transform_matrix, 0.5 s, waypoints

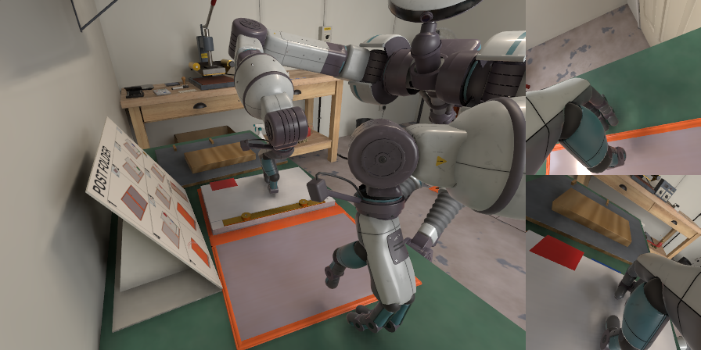R 626 -136 18, 1 0 -100, -40 -91 -1, 18, tips 24 31 133, 25 85 135, 9 54 92. L 753 277 39, 10 -44 -89, 3 -90 44, 41, tips 22 -28 153, 30 -88 154, 6 -89 154. Base. Camera 1020 471 434, -46 -76 -46, -84 54 -5
right matrix: 0.915 -0.404 0.010 0.626 -0.404 -0.915 0.001 -0.136 0.008 -0.005 -1.000 0.018; gripper: 0.018; thumb: 0.024 0.031 0.133; index: 0.025 0.085 0.135; middle: 0.009 0.054 0.092
left matrix: 0.995 0.029 0.099 0.753 0.070 -0.897 -0.436 0.277 0.076 0.440 -0.895 0.039; gripper: 0.041; thumb: 0.022 -0.028 0.153; index: 0.030 -0.088 0.154; middle: 0.006 -0.089 0.154
base: 0.000 0.000 0.000

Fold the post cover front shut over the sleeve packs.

right matrix: 0.915 -0.403 0.007 0.626 -0.404 -0.915 0.010 -0.135 0.002 -0.012 -1.000 0.013; gripper: 0.020; index: 0.024 0.086 0.137; middle: 0.009 0.054 0.093
left matrix: 0.995 0.030 0.099 0.754 0.070 -0.898 -0.435 0.277 0.076 0.440 -0.895 0.034
